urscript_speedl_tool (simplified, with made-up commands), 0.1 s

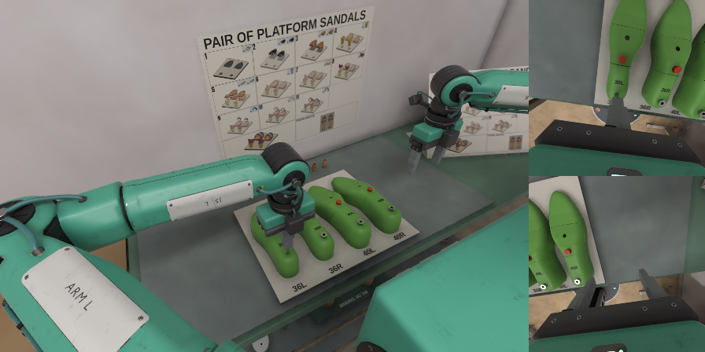R 386 444 563, -1 100 0, 91 0 42, 80. L 12 487 368, 0 100 0, 91 0 42, 0. Base. Camera 614, -5 62 78, 100 8 0

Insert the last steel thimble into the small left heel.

right: speedl(in_tool([0.000, 0.000, 0.000, 0.00, 0.00, 0.00]), a=5)
right: rq_move(69)
left: speedl(in_tool([0.012, 0.006, 0.054, 0.08, 0.02, 0.00]), a=5)
left: rq_move(255)
set_base([0.000, 0.000, 0.00])
